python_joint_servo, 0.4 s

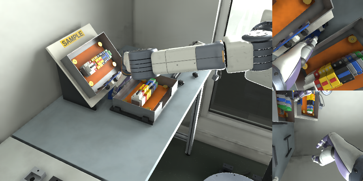R joints 29 41 -78 125 -51 -72 34, 497 -119 191, 83 -41 -37, 55 72 43, 17, tips 15 24 124, 15 69 126, 7 43 74, -10 41 66, -22 39 59. L joints 75 34 -104 72 78 -55 62, 601 197 46, -40 -22 -89, -87 -22 45, 30, tips 56 -104 74, 27 -144 96, 5 -153 102, -18 -145 98, -40 -121 88. Torso joints 780. Base. Camera -140 972 837, 55 -60 -59, -73 -68 0
right.servo_j([0.506, 0.718, -1.357, 2.179, -0.893, -1.265, 0.589])
right.gripper.move(0.017)
right.move_thumb(0.015, 0.024, 0.124)
right.move_index(0.015, 0.069, 0.126)
right.move_middle(0.007, 0.043, 0.074)
right.move_ring(-0.010, 0.041, 0.066)
right.move_little(-0.022, 0.039, 0.059)
left.servo_j([1.313, 0.602, -1.816, 1.258, 1.354, -0.960, 1.078])
left.gripper.move(0.030)
left.move_thumb(0.056, -0.104, 0.074)
left.move_index(0.027, -0.144, 0.096)
left.move_middle(0.005, -0.153, 0.102)
left.move_ring(-0.018, -0.145, 0.098)
left.move_little(-0.040, -0.121, 0.088)
torso.move(0.780)
base.move(0.000, 0.000, 0.000)

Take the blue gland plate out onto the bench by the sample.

right.servo_j([0.507, 0.718, -1.356, 2.178, -0.893, -1.264, 0.590])
right.move_middle(0.007, 0.043, 0.073)
right.move_little(-0.021, 0.039, 0.059)
left.servo_j([1.309, 0.593, -1.809, 1.232, 1.378, -0.967, 1.048])
left.move_index(0.027, -0.143, 0.097)
left.move_little(-0.039, -0.123, 0.085)
